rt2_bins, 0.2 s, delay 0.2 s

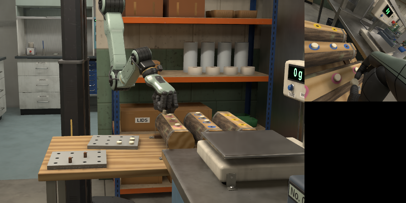R 344 -501 953, -1 1 -100, 69 -72 -1, 7, tips 22 36 129, 24 72 131, 8 53 80, -13 50 71. Base. Camera 294 -2102 1302, 0 98 -18, 100 0 1

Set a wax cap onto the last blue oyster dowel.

0 163 115 130 128 128 128 255 128 128 128 128 128 128 128 128 128 128 128 128 128 128 128
